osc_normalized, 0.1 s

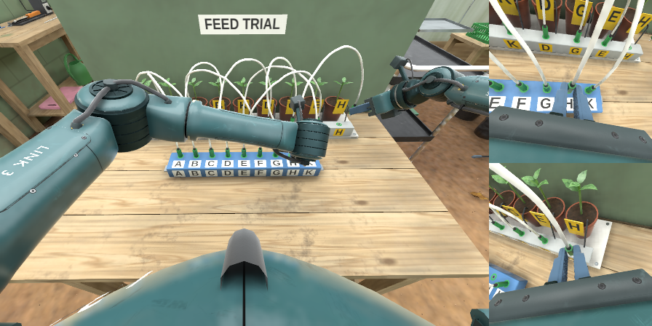R 651 -348 126, 61 36 -70, 50 -86 -1, 11. L 518 -137 101, 70 -12 -70, -16 -99 1, 11. Base. Head 0 48. Camera 109 0 481, 67 0 -74, 0 -100 0

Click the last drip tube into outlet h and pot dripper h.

[0.029, 0.015, -0.035, 0.000, 0.000, 0.000, 0.99, 0.019, 0.002, -0.022, 0.000, 0.000, 0.000, 1.00, 0.000, 0.000, 0.000, 0.000, 0.000]
